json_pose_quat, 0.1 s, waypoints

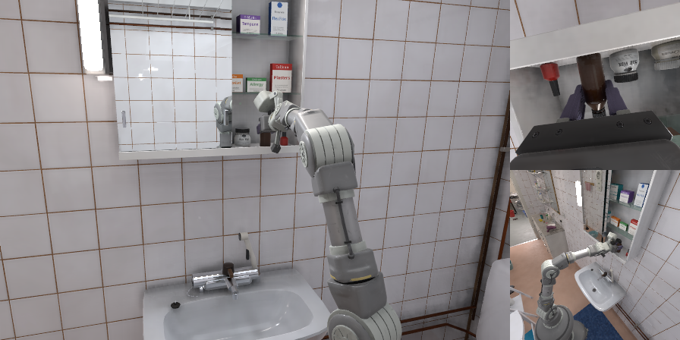R 500 -487 621, 67 -67 -31, 70 71 0, 39. Camera -65 647 784, 46 -86 -24, -88 -47 2
{"arm": {"position": [0.500, -0.487, 0.621], "rotation": [0.543, 0.307, 0.748, -0.224], "gripper": 0.039}}

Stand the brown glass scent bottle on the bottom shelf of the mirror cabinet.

{"arm": {"position": [0.501, -0.485, 0.622], "rotation": [0.545, 0.314, 0.744, -0.227], "gripper": 0.029}}
